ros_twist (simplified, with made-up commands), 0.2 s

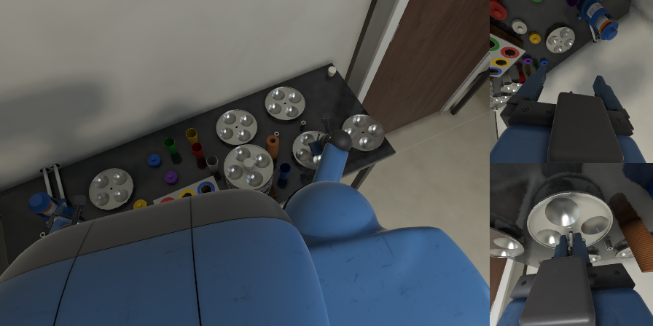R 449 -552 55, 42 -6 -91, 14 99 0, 16. L 474 216 314, 64 0 -77, 58 65 49, 94. Base. Camera 9 -62 1234, 39 -18 -90, -47 -88 -3

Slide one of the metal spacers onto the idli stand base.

right_twist: {linear: {x: -0.004, y: -0.001, z: -0.030}, angular: {x: 0.01, y: 0.00, z: 0.00}}
right_gripper: {position: 0.034}
left_twist: {linear: {x: 0.000, y: 0.000, z: 0.000}, angular: {x: 0.00, y: 0.00, z: 0.00}}
left_gripper: {position: 0.094}
cmd_vel: {linear: {x: 0.000, y: 0.000}, angular: {z: 0.00}}
